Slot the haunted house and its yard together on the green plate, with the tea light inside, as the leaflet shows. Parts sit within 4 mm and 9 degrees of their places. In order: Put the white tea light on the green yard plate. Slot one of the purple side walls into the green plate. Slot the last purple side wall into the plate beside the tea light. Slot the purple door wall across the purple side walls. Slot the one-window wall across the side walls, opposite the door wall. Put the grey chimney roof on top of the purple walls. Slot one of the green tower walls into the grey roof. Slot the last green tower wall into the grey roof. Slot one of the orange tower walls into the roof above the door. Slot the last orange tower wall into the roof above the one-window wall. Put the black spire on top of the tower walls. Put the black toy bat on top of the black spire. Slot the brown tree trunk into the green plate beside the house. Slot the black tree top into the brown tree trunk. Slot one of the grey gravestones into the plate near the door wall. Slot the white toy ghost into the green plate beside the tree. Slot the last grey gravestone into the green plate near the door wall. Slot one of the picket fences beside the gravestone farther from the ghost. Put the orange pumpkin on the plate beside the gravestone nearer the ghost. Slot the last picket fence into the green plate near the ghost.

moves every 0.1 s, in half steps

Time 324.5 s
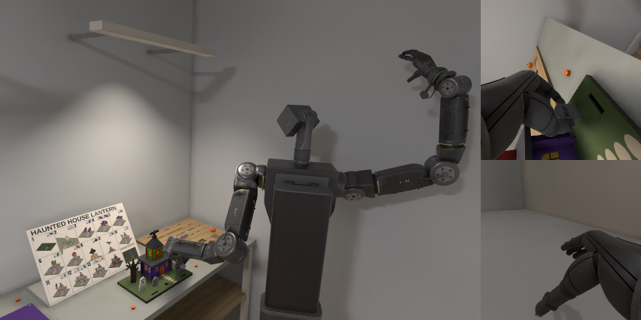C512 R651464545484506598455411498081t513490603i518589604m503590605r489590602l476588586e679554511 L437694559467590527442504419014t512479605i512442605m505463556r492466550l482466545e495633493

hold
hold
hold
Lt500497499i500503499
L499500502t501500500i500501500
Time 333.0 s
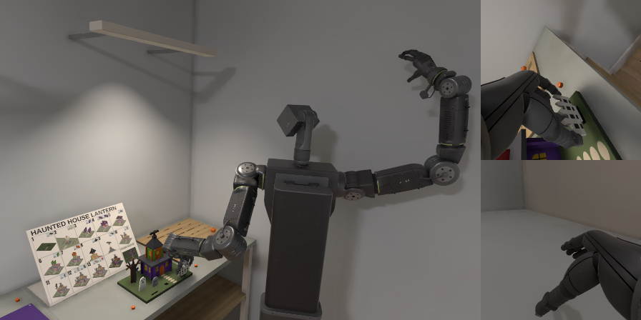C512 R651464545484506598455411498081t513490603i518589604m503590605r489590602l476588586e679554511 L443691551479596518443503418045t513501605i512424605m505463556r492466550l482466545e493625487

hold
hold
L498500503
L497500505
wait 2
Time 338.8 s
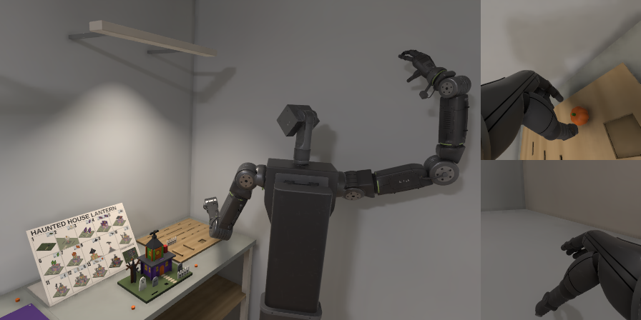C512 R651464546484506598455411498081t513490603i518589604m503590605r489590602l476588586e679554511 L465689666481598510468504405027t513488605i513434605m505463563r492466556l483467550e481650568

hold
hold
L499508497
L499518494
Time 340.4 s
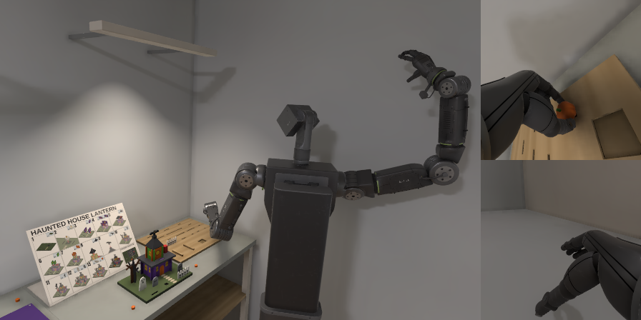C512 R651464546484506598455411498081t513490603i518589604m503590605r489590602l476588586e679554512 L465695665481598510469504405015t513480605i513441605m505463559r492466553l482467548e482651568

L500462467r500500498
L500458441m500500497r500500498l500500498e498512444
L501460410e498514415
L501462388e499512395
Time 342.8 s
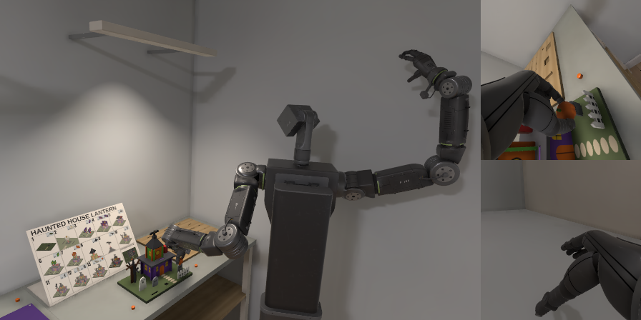C512 R651464545484506598455411498081t513490603i518589604m503590605r489590602l476588586e679554511 L437682548481598511468504405015t513480605i513441606m505463556r491465550l482466545e494622485

L438542405498500499500e487518516
L446552422t501494499r500500499
L463554447
L478552471
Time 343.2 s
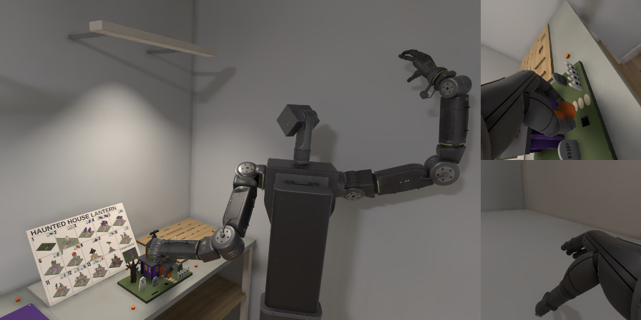C512 R650464545484506598455411498081t513490603i518589604m503590605r489590602l476588586e679554512 L429689536482598511468505406015t513480605i513441606m505463556r491465550l482466545e492624487

L490536489
hold
hold
L499502502
hold
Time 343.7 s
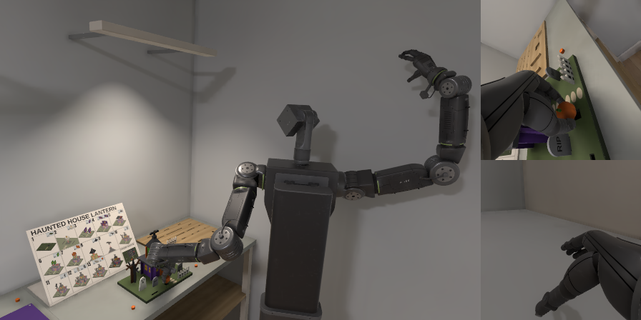C512 R651464545484506598455411498081t513490603i518589604m503590605r489590602l476588586e679554512 L427693534482598510468504405015t513480605i513441606m505463556r491465549l482466545e491626489

hold
L498506503500502500500
L498510503
L499514502
L499514502
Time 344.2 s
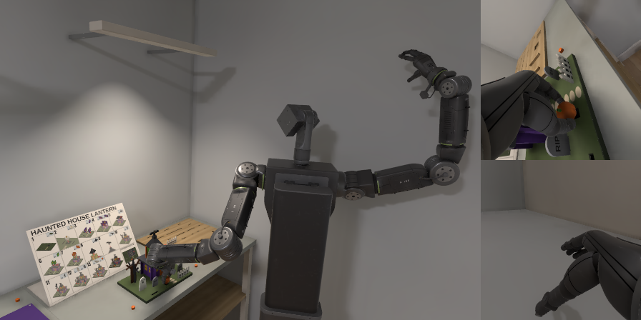C512 R651464545484506598455411498081t513490603i518589604m503590605r489590602l476588586e679554512 L427695534482598511467504406015t513480605i513441606m505463556r491465549l482466545e490627489

L499514502
L499514502
hold
L499506502
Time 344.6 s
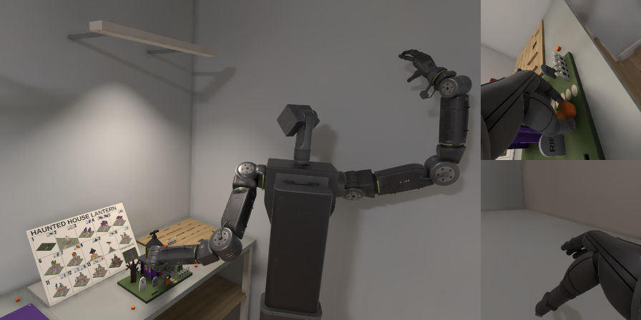C512 R651464545484506598455411498081t513490603i518589604m503590605r489590602l476588586e679554512 L427697534482598511467504406015t513480605i513441606m505463556r491465549l482466545e490628490

hold
hold
hold
Lt500497499i500503499
L499500502t499500500i500501500
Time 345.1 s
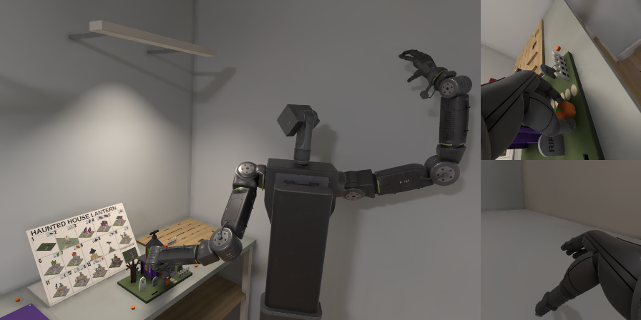C512 R651464545484506598455411498081t513490603i518589604m503590605r489590602l476588586e679554512 L427697534482598511467504406015t513480605i513441605m505463556r491465549l482466545e490628490

Lt500501500i500499500
L499498502t500502500i500498500
Lt500502500i500498500
L499498502t500503500i500497500
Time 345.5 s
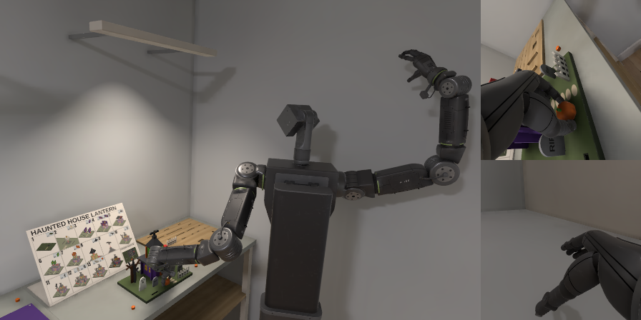C512 R651464545484506598455411498081t513490603i518589604m503590605r489590602l476588586e679554512 L427697534482598511467504406019t513482605i513439605m505463556r491465549l482466545e490628490

L499496502t500506500i500495500m500500502r500500502l500500501
L499492502m500500504l501502502
L501476503m500500505l501502503
L501456506t500494500i500504500m500500505r500501505l500501505
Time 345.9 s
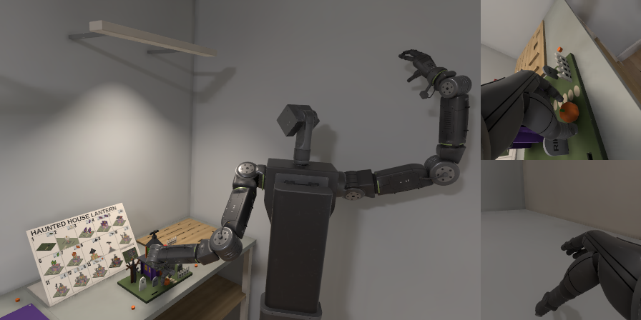C512 R650464545484506598455411498081t513490603i518589604m503590605r489590602l476588586e679554512 L427694534482598510467504406026t513487605i513434605m505464560r492465551l482468547e490627490

L505434518498494496500t500488500i500511500
L509418534497486493500t500487500i500512500
L514416559496476488500t500494499i500505499m500500499r500500501l501499500
L518424579496468483500i500503500m500500501l501500500
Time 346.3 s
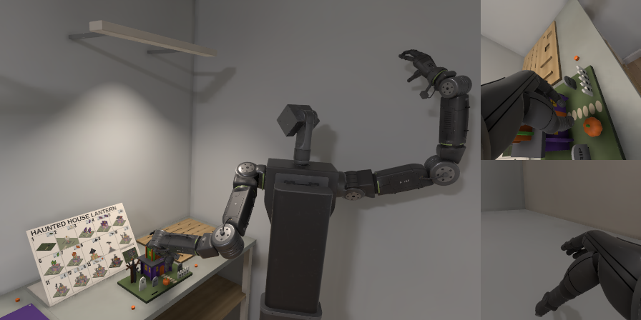C512 R651464545484506598455411498081t513490603i518589604m503590605r489590602l476588586e679554512 L429681540485599507476503403009t513475605i513445605m505464562r492466556l482467550e491622486

L519440591497464479500t500499499i500503499m500500501e497510505
L518454597498460477500t500494499i501507499m500500499r500500498l500500499e492528519
L513466597499458476500t500498500i500502500m500499500r500499500l499500500e485534526
L509474596501458477500t500498500i500503500m500500499r500500499l500500499
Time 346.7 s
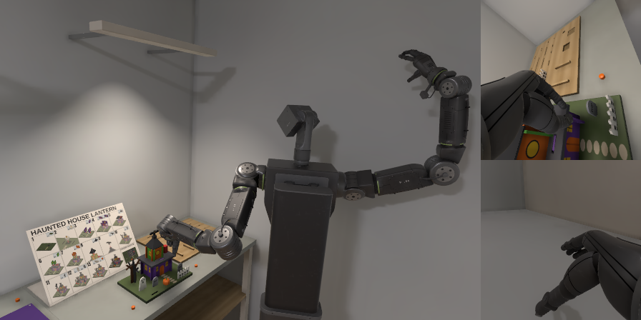C512 R651464545484506598455411498081t513490603i518589604m503590605r489590602l476588586e679554511 L432674556497600503499503400004t513472604i513449605m505463562r492466555l482467550e490625488

L506482594504458476500t500502501i500498501m500500501r500500501l500500501
L501488594504458476500
L495492592504458476500i500498500
L491496592505460477500e463528543
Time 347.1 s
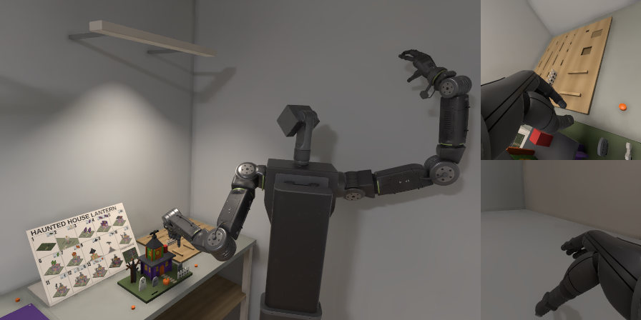C512 R651464545484506598455411498081t513490603i518589604m503590605r489590602l476588586e679554511 L433672571510599505523503403006t513474605i513448605m505463563r492466555l482467550e485630493

L486500591507460478500e465530546
L484504590507458478500
L480506590509458479500
L477508587510458480500
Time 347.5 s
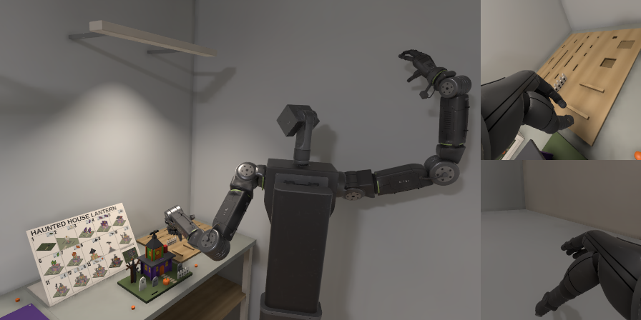C512 R650464545484506598455411498081t513490603i518589604m503590605r489590602l476588586e679554511 L430672586521597513546502411007t513474605i513447605m506463563r492466555l482467550e479635502

L470512586512460482500
L467516584512460482500
L463520583514460483500
L458524583514458483500
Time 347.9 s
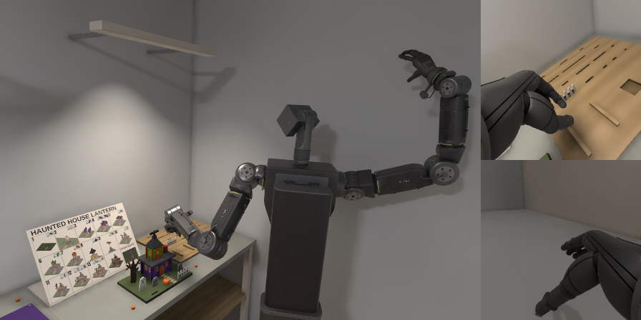C512 R650464545484506598455411498081t513490603i518589604m503590605r489590602l476588586e679554511 L425675601527593526565502424007t513474605i513447605m506463563r492466555l482467550e476642514

L454528582515458484500
L452534581516458487500
L451544575516460487500
L454550568514464490500
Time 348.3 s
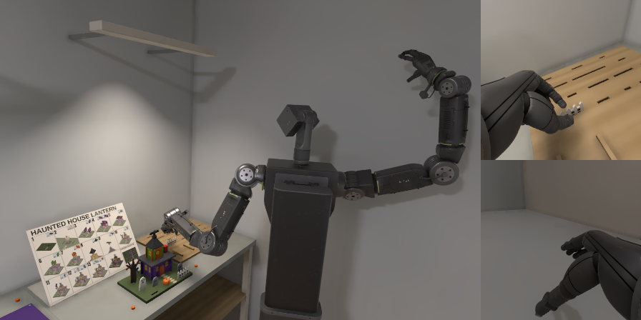C512 R650464546484506598455411498081t513490603i518589604m503590605r489590602l476588586e679554511 L417681615527587540582501442007t513474605i513447605m506463563r492466555l482467550e476648528

L463552550512474493500
L475550534508482495500
L487536516
hold
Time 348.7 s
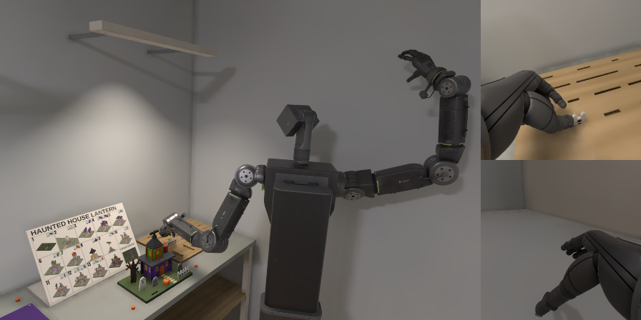C512 R650464546484506598455411498081t513490603i518589604m503590605r489590602l476588586e679554511 L413688621526585547587501451007t513474605i513447605m506463563r492466555l482467550e476650537

hold
hold
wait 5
L499500497
hold
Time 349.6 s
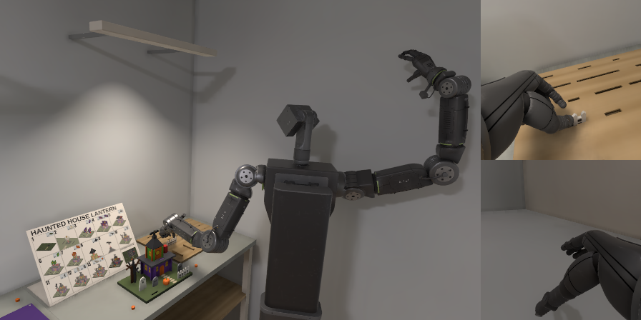C512 R650464546484506598455411498081t513490603i518589604m503590605r489590602l476588586e679554511 L413688620525585547587501451007t513474605i513447605m506463563r492466555l482467550e477651538

hold
hold
L500506500502500501500
L500514500
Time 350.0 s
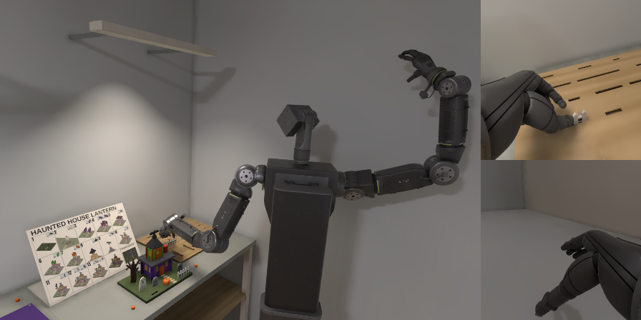C512 R650464546484506598455411498081t513490603i518589604m503590605r489590602l476588586e679554511 L413689620525585547587501451007t513474605i513447605m506463563r492466555l482467550e477651538

L500524500
L499530502t500496500i500502500
L500528500t500494500i500504500
L500520500
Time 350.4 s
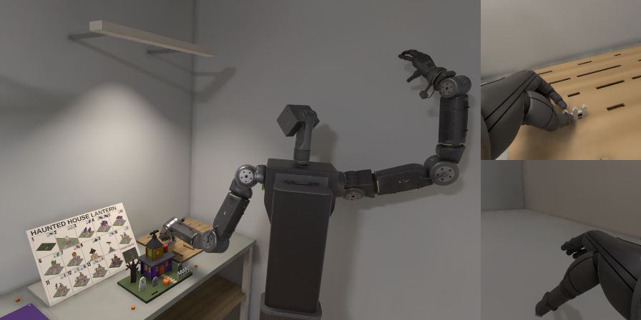C512 R650464546484506598455411498081t513490603i518589604m503590605r489590602l476588586e679554511 L413693620525584548587502451003t513472605i513449605m506463563r492466555l482467550e477651538

L500512500t500495500i500504500
Lt500495500i501504500
Lt500495500i501504500
Lt500495500i501505500
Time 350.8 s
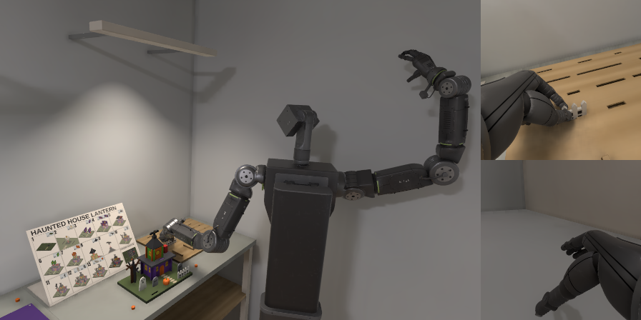C512 R650464546484506598455411498081t513490603i518589604m503590605r489590602l476588586e679554511 L413694620525584548587502451000t513467605i514453606m505463563r492466555l482467550e477651538

Lt500496498i500504498m500500499l500500499
L500494500t500494497i500506497m500500497r500500498l501500498
L501480498i501506497
L504460493t501491497i501508498m500500497r500500497l501500498
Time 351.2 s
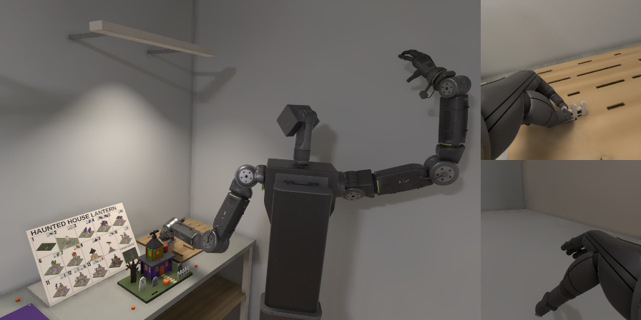C512 R650464546484506598455411498081t513490603i518589604m503590605r489590602l476588586e679554511 L413693620525584547587502451000t513466604i514453605m506463560r492466554l482467549e477651538

L518442476t501491498m500500497l500500498
L536430456r500500498l500500498
L551432433
L560436415m500500498r500500498l500499498
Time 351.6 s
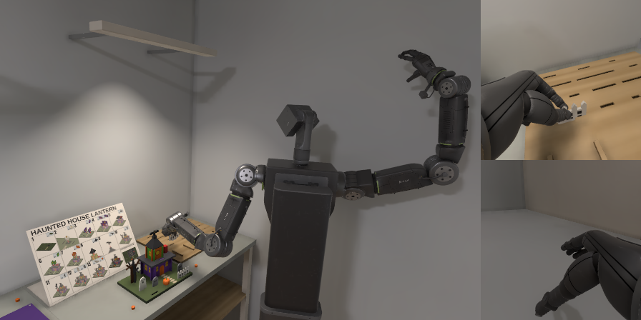C512 R650464546484506598455411498081t513490603i518589604m503590605r489590602l476588586e679554511 L419681612524585547587502451000t513465605i513453606m506463557r492466552l482467547e481651531

L564446401
L565454392
L561462384e574472405
L552468379500502500500r500499499e567454393
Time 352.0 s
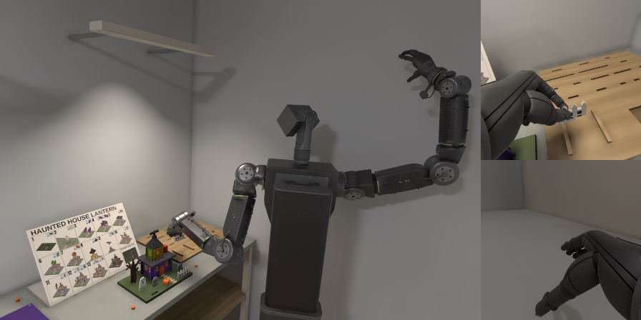C512 R651464546484506598455411498081t513490603i518589604m503590605r489590602l476588586e679554511 L429674594524585548587502451000t513465605i513453606m506463556r492466550l482466545e492648515

L543474375e547424373
L535478373e528392358
L523484369e513366358
L512490367503502499500e504350373
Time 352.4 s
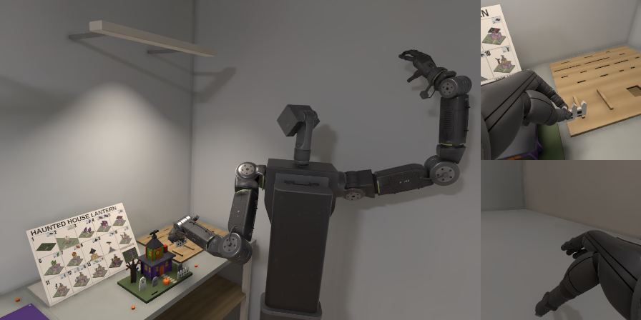C512 R651464545484506598455411498081t513490603i518589604m503590605r489590602l476588586e679554511 L435670573524585547587503450000t513465605i513453606m506463556r492466550l482466545e499633493

L499496366e507362402
L489500366e523404439
L476506368e532450469
L469512372e529480488
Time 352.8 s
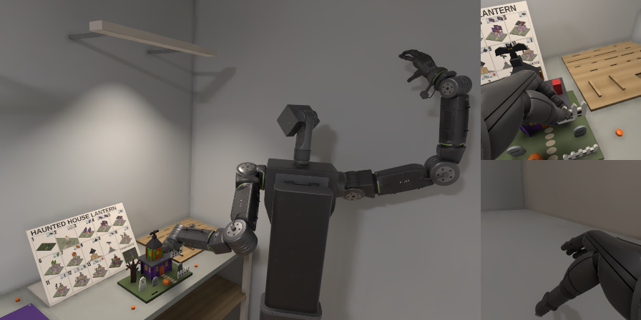C512 R651464545484506598455411498081t513490603i518589604m503590605r489590602l476588586e679554511 L433670550524584548587503450000t513465605i513453606m506463556r492466550l482466545e502615480

L461520377e510492495
L454528380e491496499
L448540385e470498502
L444552395e452500504
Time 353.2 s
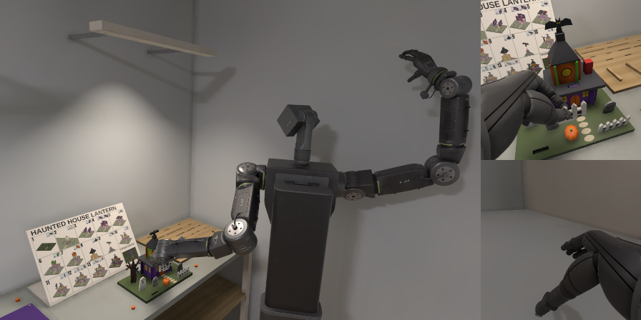C512 R651464545483506598455411498081t513490603i518589604m503590605r489590602l476588586e679554511 L426675529525584549587503450000t513465605i513453606m506463556r492466550l482466545e502614480

L449566414499500502500e446512513
L455574433e449536527
L470572459e465550535
L484562480e479548532
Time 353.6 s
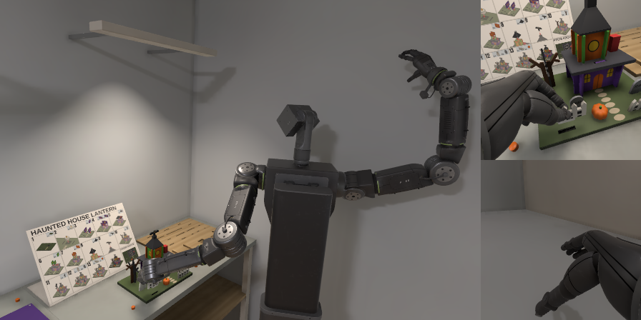C512 R650464545483506598455411498081t513490603i518589604m503590605r489590602l476588586e679554512 L419686519524584549587504450000t512465605i513453606m506463556r492466550l482466545e494619483

L496542495
hold
hold
L499502502
hold
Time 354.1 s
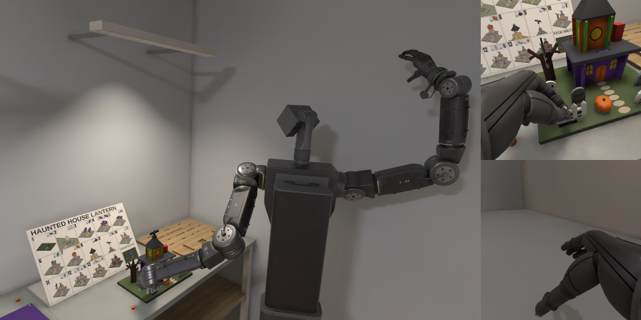C512 R651464545484506598455411498081t513490603i518589604m503590605r489590602l476588586e679554511 L418691518524584548587504450000t512465605i513453606m506463556r492466550l482466545e492623486

hold
L501504503502498501500
L503510502502496501500
L503514502
L502516504
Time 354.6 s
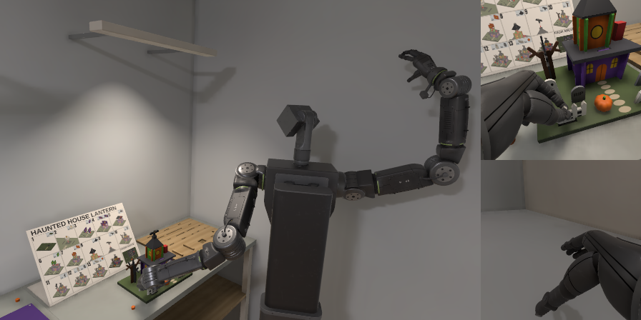C512 R651464545484506598455411498081t513490603i518589604m503590605r489590602l476588586e679554511 L419692518523584549587505452000t512465605i513453606m506463556r492466550l482466545e493624486

L501516503
L499514502
hold
L499504502t502492497i501509497r500499500
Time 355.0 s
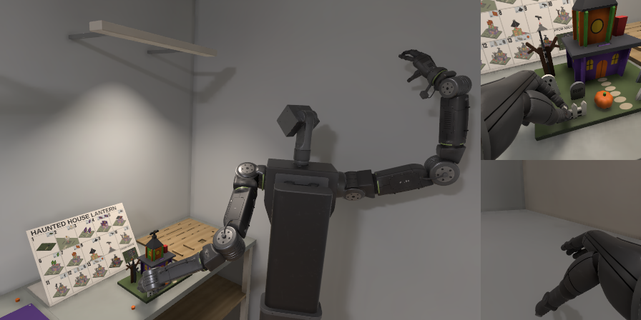C512 R651464545484506598455411498081t513490603i518589604m503590605r489590602l476588586e679554511 L419694518523584549587505452000t513465605i513453606m506463556r492466550l482466545e493625487

hold
hold
Lt501496499i501504499
L499500502t499500500i500499500r500501500
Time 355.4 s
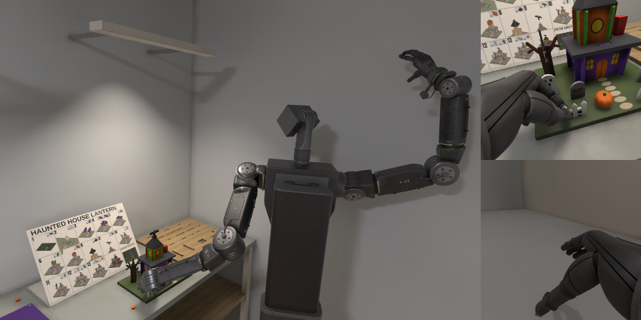C512 R651464545484506598455411498081t513490603i518589604m503590605r489590602l476588586e679554511 L419694518522584549587505452000t513466605i513453606m506463556r492465550l482466545e493625487

Lt500501500
Lt500502500i500498500
L499498502t500502500i500498500
Lt500503500i500497500
L499496502t500507500i499494500m500500502r500500502l500500501
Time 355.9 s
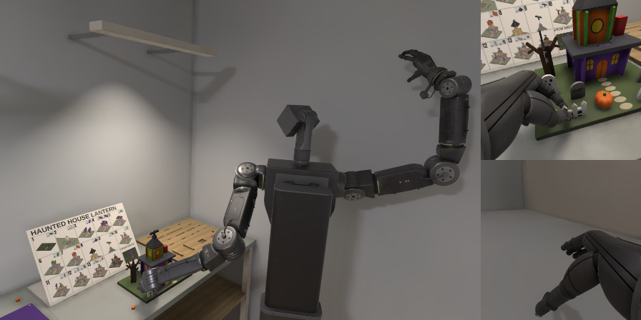C512 R651464545484506598455411498081t513490603i518589604m503590605r489590602l476588586e679554511 L419694518523584549587505452000t513468605i514451606m506463556r492466550l482466545e493625487

L501490503i499496499
L501476503i499498499
L499456502t500501500i500501500m500500502r500500502l500500501
L497428493t500505499i500495500l500500501e509450468
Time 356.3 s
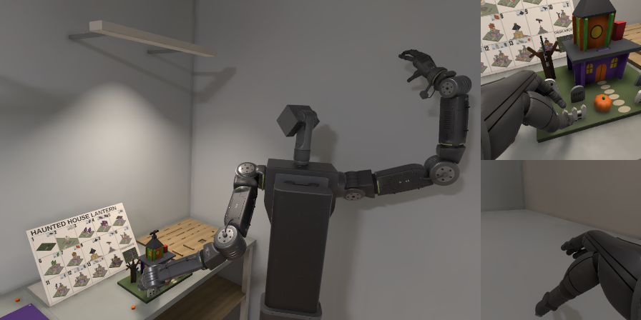C512 R650464545484506598455411498081t513490603i518589604m503590605r489590602l476588586e679554511 L419691518522584549587505452007t513474605i513447605m506463558r492466552l482466546e494623486

L496406483t500510499i500490500m500500502l500500501e509432461
L496392469t500516500i500485500m500500502r500500502l500500501e516440465
L494390458t500518500i500482500l500500501e520462477
L492404454t500519500i500482500m500500502r500500502l501501503e519482489
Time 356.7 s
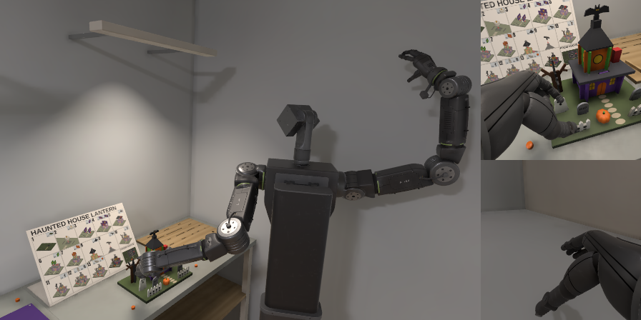C512 R651464545484506598455411498081t513490603i518589604m503590605r489590602l476588586e679554512 L418676514522584549587505452023t513485605i513436606m506463560r492466554l482466547e496613480

L493426455t500519500i500482500e510492495
L495462463t500517498i500484498l500500501e503502499
L496492473t500511498l500500501
hold
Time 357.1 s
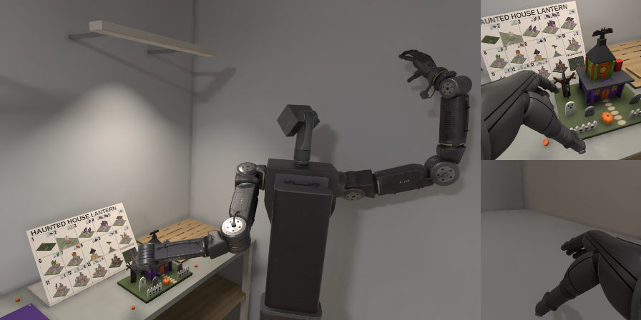C512 R651464545484506598455411498081t513490603i518589604m503590605r489590602l476588586e679554511 L418665506522584549587505452058t513509604i513413604m506463562r492466555l482467550e498613479

hold
L498502499
hold
hold
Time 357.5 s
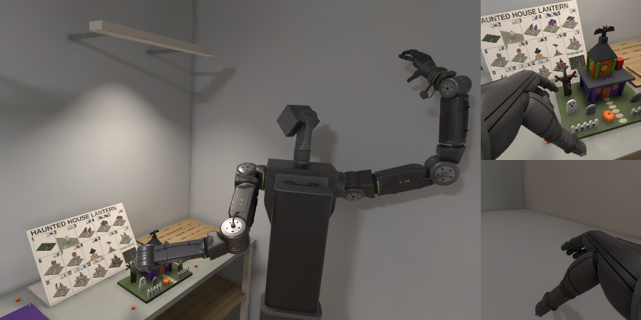C512 R651464545484506598455411498081t513490603i518589604m503590605r489590602l476588586e679554511 L417666505523584549587505452061t513510603i513411604m506463562r492466555l482467550e497613479

hold
hold
hold
L498500503
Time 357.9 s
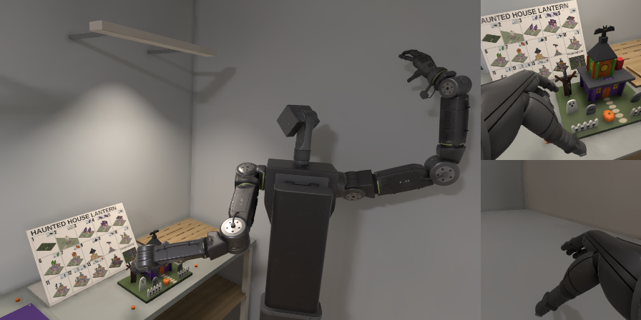C512 R651464545484506598455411498081t513490603i518589604m503590605r489590602l476588586e679554511 L417666505523584549587505452061t513510603i513411604m506463562r492466555l482467550e497613479

hold
